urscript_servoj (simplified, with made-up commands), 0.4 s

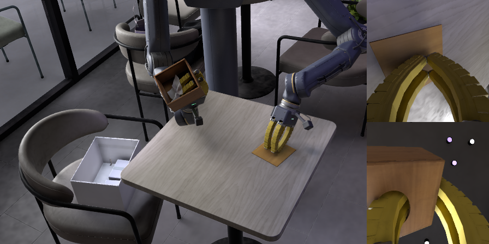R joints 21 -1 -35 74 -153 -72 -154, 593 51 314, 34 30 89, -63 77 -2, 2. L joints 17 46 -36 106 -155 65 78, 567 289 14, 50 -30 -81, 70 -42 58, 0. Camera 1761 401 1096, -74 -26 -62, -25 96 -10
right: servoj([0.3676, -0.0235, -0.6129, 1.2984, -2.6758, -1.2483, -2.6913])
right: rq_move(251)
left: servoj([0.2915, 0.8035, -0.6272, 1.8506, -2.7021, 1.1412, 1.3693])
left: rq_move(255)

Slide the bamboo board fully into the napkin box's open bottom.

right: servoj([0.3681, -0.0239, -0.6129, 1.2986, -2.6763, -1.2477, -2.6923])
right: rq_move(255)
left: servoj([0.0770, 0.9354, -0.5254, 1.9955, -2.6919, 1.0605, 1.4413])
